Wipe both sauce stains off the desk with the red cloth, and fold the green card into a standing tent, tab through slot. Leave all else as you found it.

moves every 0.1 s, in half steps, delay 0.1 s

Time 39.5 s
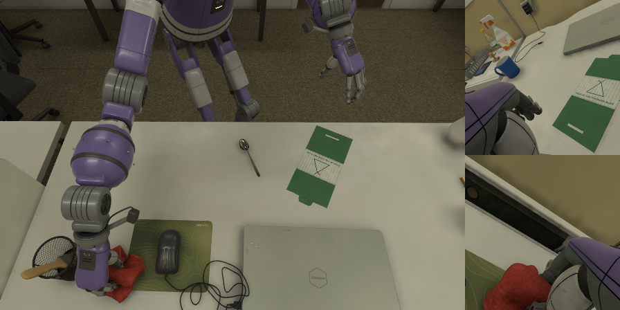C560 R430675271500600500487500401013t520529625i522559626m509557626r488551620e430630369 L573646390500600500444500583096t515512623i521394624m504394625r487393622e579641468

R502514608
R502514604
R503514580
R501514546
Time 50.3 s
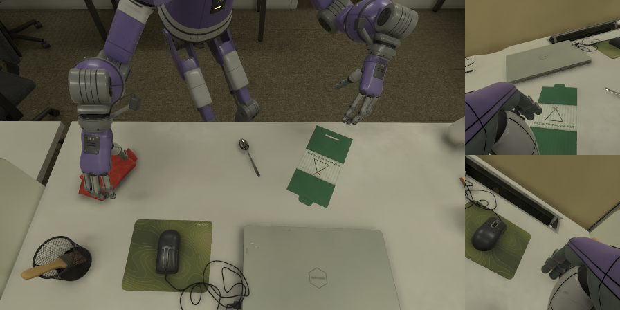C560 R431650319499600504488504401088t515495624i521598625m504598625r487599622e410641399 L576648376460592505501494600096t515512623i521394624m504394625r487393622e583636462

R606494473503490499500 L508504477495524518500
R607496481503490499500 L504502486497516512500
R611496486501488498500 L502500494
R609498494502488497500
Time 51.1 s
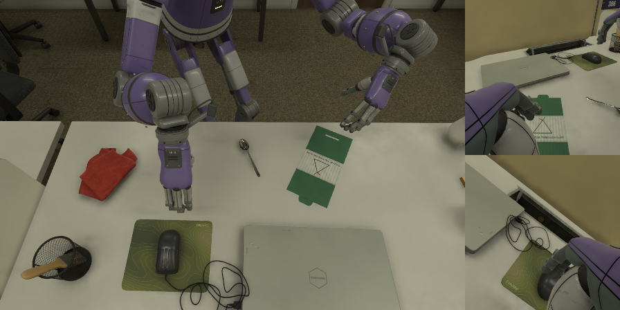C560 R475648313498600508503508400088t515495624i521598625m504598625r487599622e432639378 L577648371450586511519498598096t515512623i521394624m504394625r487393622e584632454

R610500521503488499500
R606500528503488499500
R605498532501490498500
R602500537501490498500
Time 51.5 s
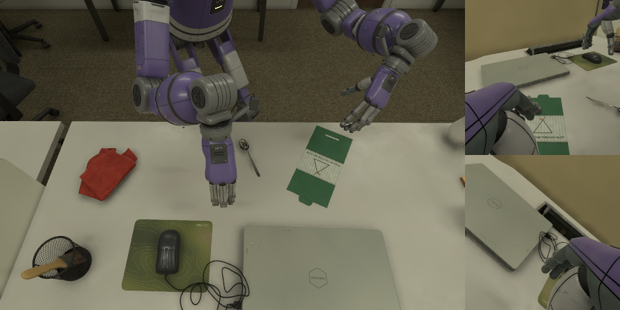C560 R501648318497599511511511401088t515495624i521598625m504598625r487599622e450639374 L577648371450586511519498598096t515512623i521394624m504394625r487393622e584632454

R601500543504490498500
R602500549504490498500
R596498550503490499500
R597500553503490499500e560488503
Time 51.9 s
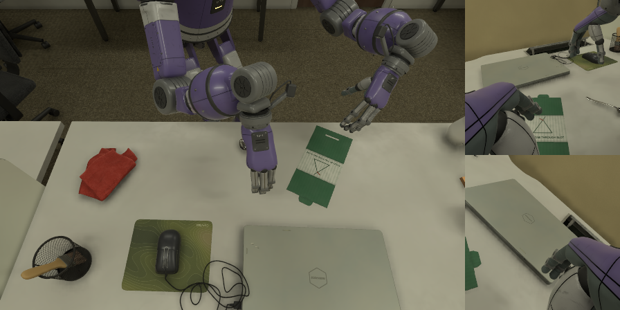C560 R521648327498599512518512402088t515495624i521598625m504598625r487599622e465638375 L577648371450586511519498598096t515512623i521394624m504394625r487393622e584632454

R593500551503490499500e545476489
R577500540503492499500e531474482
R557500530501494498500e522476484
R530500517e511488490
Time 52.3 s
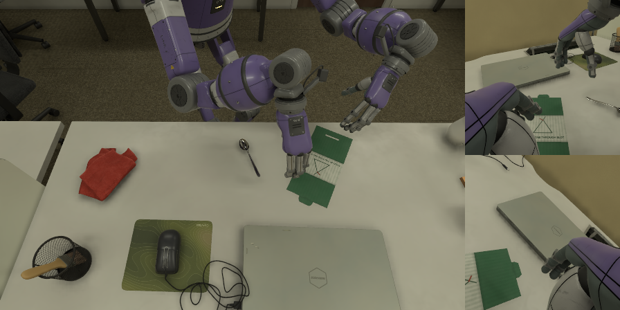C560 R537648335496599513524514404088t515495624i521598625m504598625r488599622e471635373 L577648371450586511519498598096t515512623i521394624m504394625r487393622e584632454

hold
R500500500
hold
hold
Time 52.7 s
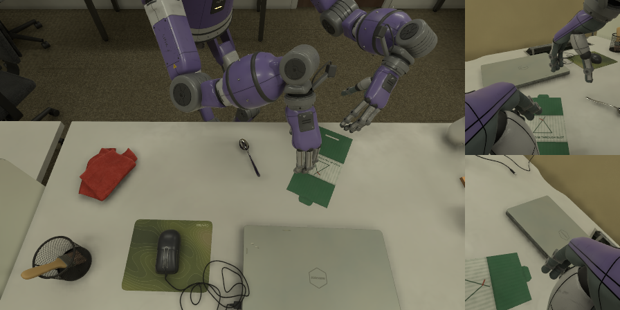C560 R541648337497599513525514404088t515495624i521598625m504598625r488599622e473633372 L577648371450586511519498598096t515512623i521394624m504394625r487393622e584633454

B500501499
B500504496
B501507493
B501511491
B501514489
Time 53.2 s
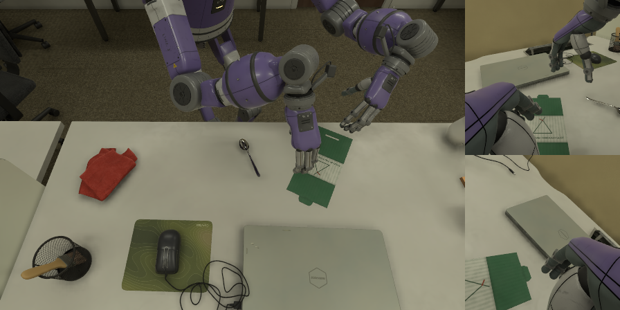C560 R541648338497599514524514404088t515495624i521598625m504598625r488599622e473633374 L577648371450586512520498598096t515512623i521394624m504394625r487393622e586633453

B501516486
B501519483
B502521480
B502524478
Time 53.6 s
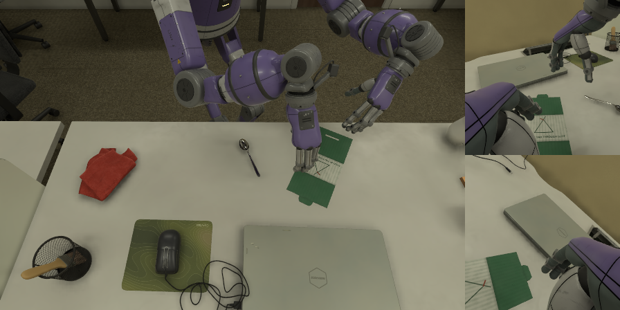C560 R542648339498599514520514403088t515495624i521598625m504598625r488599622e476633378 L579648370450586514524498597096t515512623i521394624m504394625r487393622e592633452

B502526476
B503529474
B503531472
B503533470
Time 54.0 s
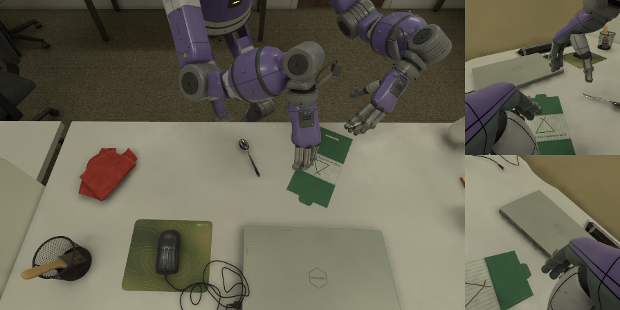C560 R542648340499599514513514402088t515495624i521598625m504598625r488599622e479633384 L582648369451586517531498595096t515512623i521394624m504394625r487393622e600633449

B503536468
B504537468
B504538466
B504539465
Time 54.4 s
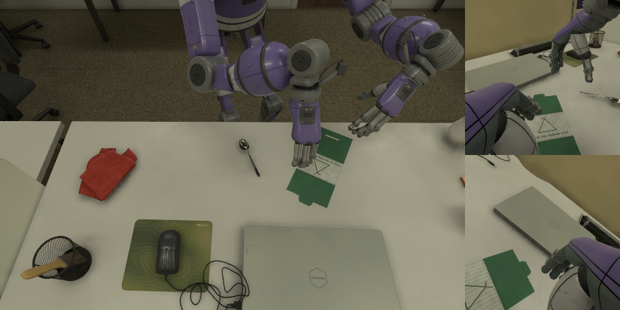C560 R543648342500599514505514401088t515495624i521598625m504598625r488599622e483633389 L585648367453586521538498592096t515512623i521394624m504394625r487393622e609633447

B504540463
B504541463
B504541463
B504542463
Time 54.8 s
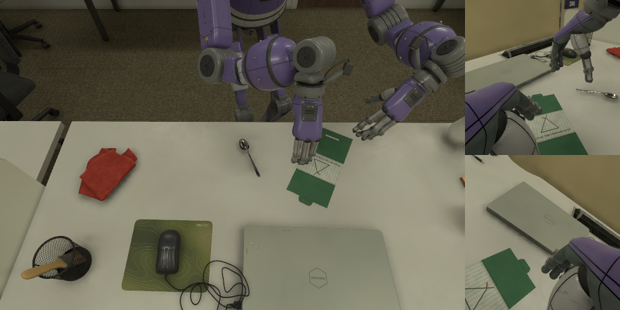C560 R545648344502599514493514401088t515495624i521598625m504598625r488599622e492633399 L589648364456586526549498587096t515512623i521394624m504394625r487393622e623633439

B504543462
B504541462
B504540463
L498500499 B504540463
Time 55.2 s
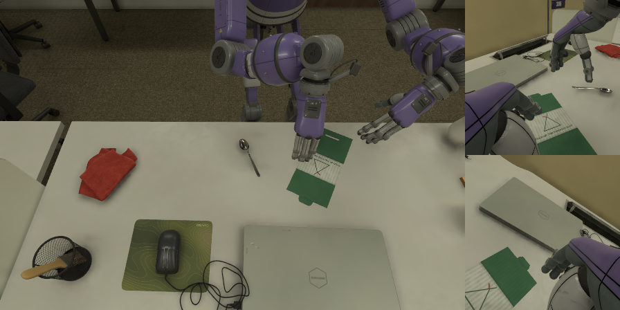C560 R547648345503599514483514402088t515495624i521598625m504598625r488599622e500633406 L593648361459586531558498581096t515512623i521394624m504394625r487393622e635632432

B504540464
B504540465
B503538467
B503537467
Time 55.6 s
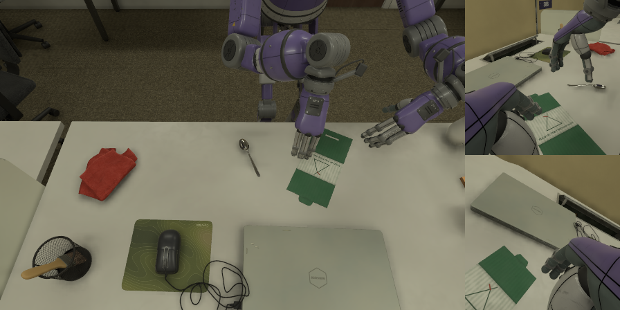C560 R548648347504599513473514405088t515495624i521598625m504598625r488599622e508633412 L596648357462586535566498575096t515512623i521394624m504394625r487393622e645632424

B503535468
B504533470
B503531472
B503528475
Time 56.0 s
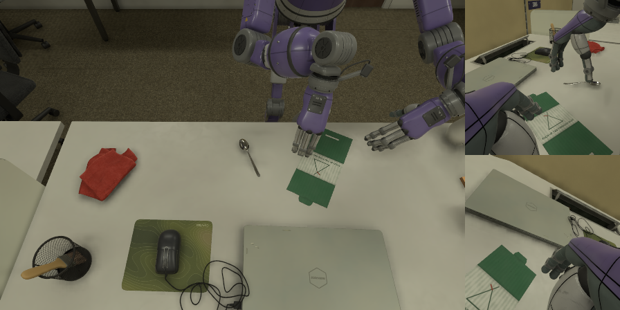C560 R550648348506599513464514408088t515495624i521598625m504598625r488599622e515633417 L599648354465586538573498569096t515512623i521394624m504394625r487393622e653632416

B502526477
B502524478
B501521480
B501518483
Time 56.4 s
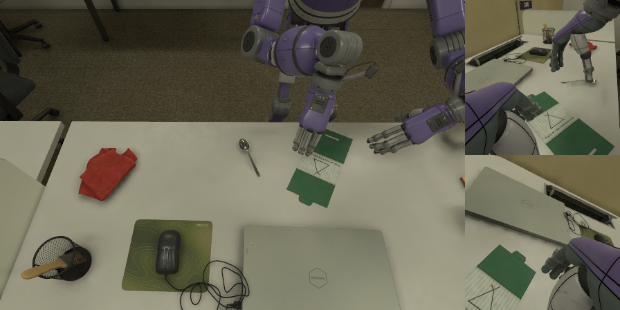C560 R551648349506599512458514410088t515495624i521598625m504598625r488599622e521633419 L600648352468586541577498564096t515512623i521394624m504394625r487393622e658632410

B501516486
B501513489
B501510491
B501507494
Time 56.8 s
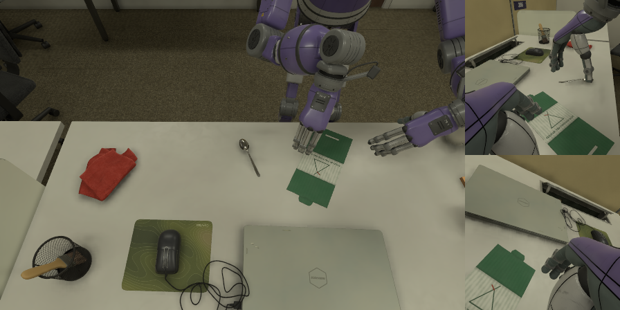C560 R552648349507599512455514412088t515495624i521598625m504598625r488599622e524633421 L601648350470586542579498561096t515512623i521394624m504394625r487393622e661632407

B501504496
hold
hold
hold
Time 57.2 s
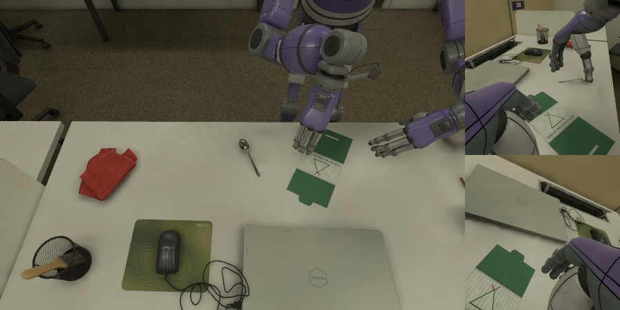C560 R552648349507599512454514412088t515495624i521598625m504598625r488599622e525633421 L601648350470586542580498560096t515512623i521394624m504394625r487393622e661633406

Lt503498501i500498499
Lt530479502i501490496m500493499r500498499
Lt556449491i503474485m500482496r499488496
Lt556421471i505467477m500468489r497480491
